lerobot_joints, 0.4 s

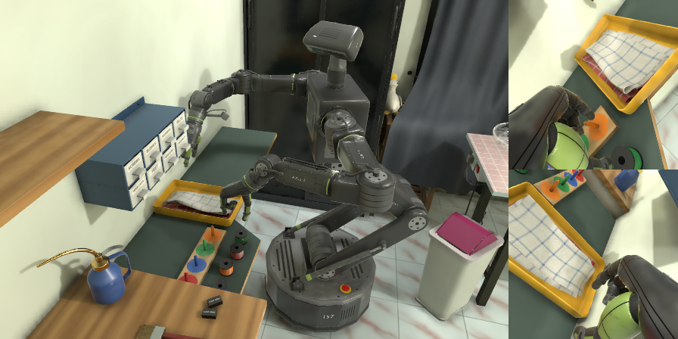R joints 89 16 -84 79 85 -57 -13, 552 62 845, 17 -6 -98, 29 96 0, 36, tips 15 12 124, 15 82 125, 6 44 74, -10 40 66, -21 39 60. L joints 78 95 -81 130 75 -50 8, 385 352 813, 9 14 -99, -87 49 -1, 37, tips 15 -11 124, 15 -82 126, 6 -44 74, -10 -40 66, -22 -39 60. Torso joints 263. Base. Camera 352 1298 1574, -3 -85 -53, -100 3 0
{"right_j1.pos": 88.6, "right_j2.pos": 15.5, "right_j3.pos": -84.2, "right_j4.pos": 78.9, "right_j5.pos": 84.8, "right_j6.pos": -56.8, "right_j7.pos": -12.5, "right_grip.pos": 38, "right_thumb_x.pos": 14.5, "right_thumb_y.pos": 11.6, "right_thumb_z.pos": 124.5, "right_index_x.pos": 15.0, "right_index_y.pos": 82.1, "right_index_z.pos": 125.1, "right_middle_x.pos": 6.4, "right_middle_y.pos": 43.7, "right_middle_z.pos": 74.1, "right_ring_x.pos": -9.9, "right_ring_y.pos": 40.1, "right_ring_z.pos": 66.0, "right_little_x.pos": -21.5, "right_little_y.pos": 39.2, "right_little_z.pos": 59.5, "left_j1.pos": 77.9, "left_j2.pos": 95.4, "left_j3.pos": -81.3, "left_j4.pos": 129.8, "left_j5.pos": 74.7, "left_j6.pos": -50.4, "left_j7.pos": 7.7, "left_grip.pos": 38, "left_thumb_x.pos": 14.8, "left_thumb_y.pos": -11.0, "left_thumb_z.pos": 124.3, "left_index_x.pos": 14.8, "left_index_y.pos": -82.1, "left_index_z.pos": 125.5, "left_middle_x.pos": 6.3, "left_middle_y.pos": -43.6, "left_middle_z.pos": 74.2, "left_ring_x.pos": -9.6, "left_ring_y.pos": -40.2, "left_ring_z.pos": 65.6, "left_little_x.pos": -21.6, "left_little_y.pos": -38.7, "left_little_z.pos": 59.7, "t1.pos": 263.0, "forward.pos": 0.0, "left.pos": 0.0, "turn_left.pos": 0.0}

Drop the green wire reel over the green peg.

{"right_j1.pos": 88.5, "right_j2.pos": 19.2, "right_j3.pos": -82.7, "right_j4.pos": 82.1, "right_j5.pos": 87.6, "right_j6.pos": -58.5, "right_j7.pos": -12.9, "right_grip.pos": 38, "right_thumb_x.pos": 14.6, "right_thumb_y.pos": 11.6, "right_thumb_z.pos": 124.5, "right_index_x.pos": 15.0, "right_index_y.pos": 82.3, "right_index_z.pos": 125.1, "right_middle_x.pos": 6.3, "right_middle_y.pos": 43.6, "right_middle_z.pos": 74.2, "right_ring_x.pos": -10.0, "right_ring_y.pos": 40.1, "right_ring_z.pos": 65.5, "right_little_x.pos": -20.8, "right_little_y.pos": 39.3, "right_little_z.pos": 58.9, "left_j1.pos": 79.2, "left_j2.pos": 98.9, "left_j3.pos": -88.8, "left_j4.pos": 131.2, "left_j5.pos": 65.9, "left_j6.pos": -47.3, "left_j7.pos": 15.4, "left_grip.pos": 38, "left_thumb_x.pos": 14.8, "left_thumb_y.pos": -11.0, "left_thumb_z.pos": 124.3, "left_index_x.pos": 14.9, "left_index_y.pos": -82.2, "left_index_z.pos": 125.5, "left_middle_x.pos": 6.3, "left_middle_y.pos": -43.5, "left_middle_z.pos": 74.7, "left_ring_x.pos": -9.6, "left_ring_y.pos": -40.2, "left_ring_z.pos": 65.8, "left_little_x.pos": -21.2, "left_little_y.pos": -39.4, "left_little_z.pos": 59.0, "t1.pos": 261.8, "forward.pos": 0.0, "left.pos": 0.0, "turn_left.pos": 0.0}
